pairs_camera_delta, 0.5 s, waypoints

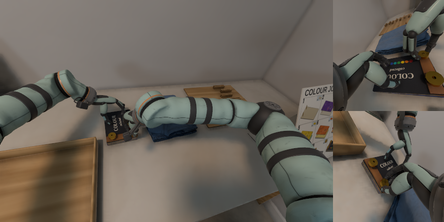R -124 73 518, -13 73 67, -63 -58 51, 15, tips 10 25 104, 18 54 105, 3 51 104. L -195 27 564, 19 84 51, -64 50 -59, 49, tips 16 -11 104, 18 -73 105, 5 -73 104. Base. Head -24 26. Camera 454, 13 -73 -67

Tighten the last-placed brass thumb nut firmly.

R: position x=-2 y=+0 z=+2 rotation rx=-0.5 ry=+5.1 rz=+4.8 grip=-15 thumb thumb_x=+8 thumb_y=+22 thumb_z=-8 index index_x=-2 index_y=-13 index_z=-5 middle middle_x=+0 middle_y=-1 middle_z=+0 | L: position x=-2 y=+13 z=+9 rotation rx=-0.7 ry=-0.1 rz=+0.0 grip=+5 thumb thumb_x=-3 thumb_y=+5 thumb_z=+1 index index_x=+0 index_y=+1 index_z=+0 middle middle_x=-1 middle_y=+0 middle_z=+1 | base forward=+0 left=+0 turn_left=+0.0 | head pan=-0.1 tilt=+0.0
